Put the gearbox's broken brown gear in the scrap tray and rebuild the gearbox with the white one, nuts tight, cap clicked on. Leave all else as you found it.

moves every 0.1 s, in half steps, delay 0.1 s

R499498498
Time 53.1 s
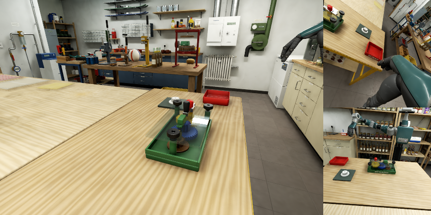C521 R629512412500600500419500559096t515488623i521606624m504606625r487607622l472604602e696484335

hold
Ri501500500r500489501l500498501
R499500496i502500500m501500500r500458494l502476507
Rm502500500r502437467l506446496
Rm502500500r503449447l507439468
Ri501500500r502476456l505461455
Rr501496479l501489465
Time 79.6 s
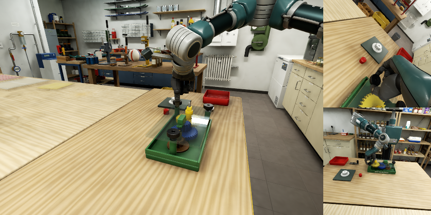C521 R513546395500600500504500600011t515530624i515568625m506543570r490540562l479540556e578470406

R499498496501382502500m500500497r500500497l500500498e603530553
R499496496501384502500
R499496496501392502500m500500497r500501497l500501498
R498496494501398502500
R498496494501408502500
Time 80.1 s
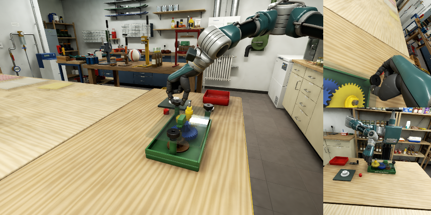C521 R513546395501600500415500553011t514530624i515568625m506543565r490540558l479540553e604477418

R498496494499418502500m500501498r499501499l500501499e544518509
R498496494498426501500
R498496494500428500500
R498496492500428500500t504520493i503481494m500501499r500502499e504538507
R498496492498428501500e494552508
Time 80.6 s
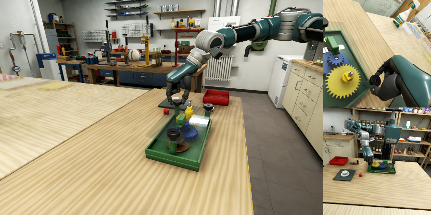C521 R513546396500600501402501482012t514529624i515567625m506544563r490541557l478541551e614482420

R498496494498426501500e481552505
R500496492498418501500
R500496492498410499500
R500496492499400498500
R502496491499390498500
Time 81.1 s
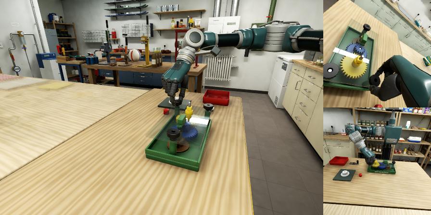C521 R512546396500600501441501419012t516528624i515566625m506545563r490543556l478541551e607493421

R502496491498382499500e392510469
R502498491498380499500e383504459
R502498491499380498500e391496451
R502496493501380498500e398496447
R502496493501380496500t499521493e410478444
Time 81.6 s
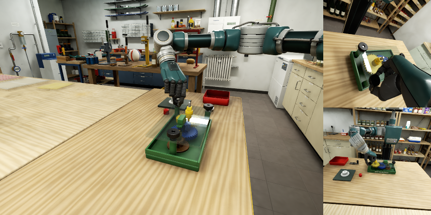C521 R512546395498600500544501410012t517529624i515567625m506545563r490543556l478541551e581494413

R502498493501380496500e429452445
R503496495501404498500t499511497i501490498e451450457
R503496495501444498500t500499500i500499500
R503496495501476498500i500501500
R503498497t500498500i500501500
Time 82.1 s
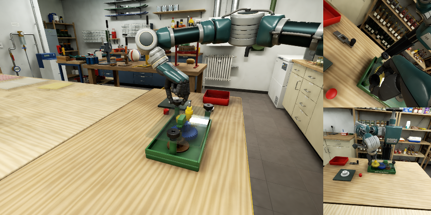C521 R512545395499600499595500470014t517528624i515568625m506545563r490543556l478541551e567486402

Rt500498500i501502500
Rt500498500i501502500
Rt499494500i500505500m500499504r500499504l500499502
Rt498495500i499503500m500498507l501498505
Rt498496500m500499508r500498507l500499504
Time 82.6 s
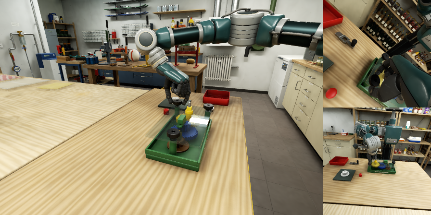C521 R512545395500600499596500471020t517523624i516573625m506544565r490542558l478541552e566486402

R501498496502526499500m500500507r500500504e502502501
R501498496502568499500m500500505r500501503l500500502
R502498499500598500500m500500502r500500502e535508528
R504500499498610501500m500500502
R503498497500612500500l500500502e572500545
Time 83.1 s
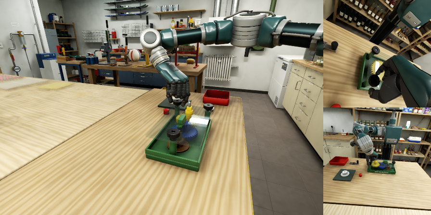C521 R512545395500600500567500426023t515521624i515573625m506543573r490542564l478540557e570487405

R503498497500610500500r500499501
R501496498501610502500
R501496498499610502500r500499501l501500501e602494539
R501498498499610502500r500500501
R501498496501612502500r500500501l501499501e593482520
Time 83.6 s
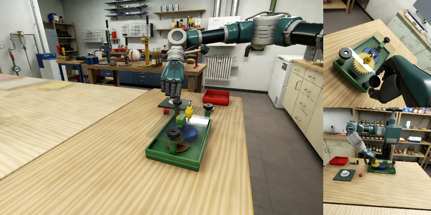C521 R512545395501600500471500404023t515521624i515573625m506543574r490540565l478540559e593486417

R501498496501604502500
R501496496499588502500
R501498496501578502500
R501498496500574500500
R503498495500568500500
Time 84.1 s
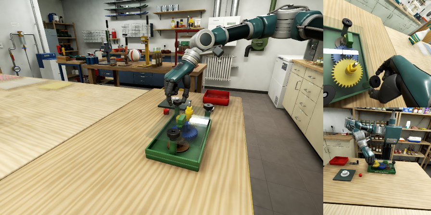C521 R512546395500600501408501460023t515521624i515573625m506543574r490540566l479539560e612480420

R503498495500566500500e510494499
R501498496500568500500e499520504
R499500498500574500500e489530507
R499498498501578502500e476530504
R499498498501588502500e456526499
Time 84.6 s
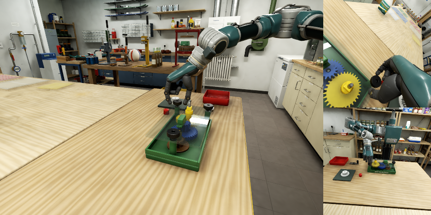C521 R513545395501600500403501524023t515521624i515573625m506543574r490540566l479539560e612480420

R499498498500600500500
R499500496500608500500
R499500496502610499500
R499500498501612498500e400476461
R501498498499612498500
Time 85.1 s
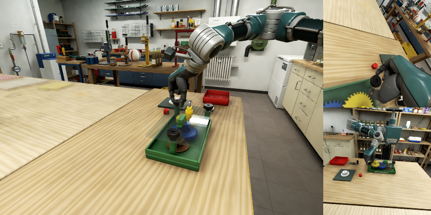C521 R512545395499600500464500593023t515521624i515573625m506543574r490540566l479539560e594482416

R501498498499610498500e415486455
R503500497499610498500e422476449
R501498498501610498500t500504500i500495500e431466444
R501496498499610498500e443474449
R501496498500586500500t500504500i500495500e461488465
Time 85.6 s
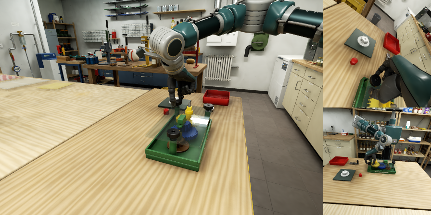C521 R512545395500600500562500578020t515522624i515571625m506543574r490540566l479539560e572475403

R501498498500542500500t499504500i501500500
Ri500501500
Rt500503500i500501500
Rt500504500
Rt500503499i500495499m500500499l500500499
Rt501507498i501490498m500500497r500500498l500500498
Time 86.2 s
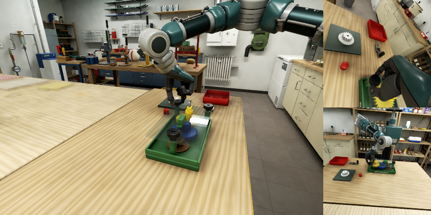C521 R512545395500600500582500557014t515528624i515571626m506544574r490540566l479539560e567473399

Rt501512497i502486497r500500497l501500497
R501498498500474500500t501512497m500500497
R501498498500426500500t501513497i502487497m500500497r500500497l501501497
R501498498501394502500t501514496i501486496m500500497r500500497e544474523
R499498498501384502500m500500497l500500498
R499498498500382500500i502485496m500500497r500500497l500500498e571486539
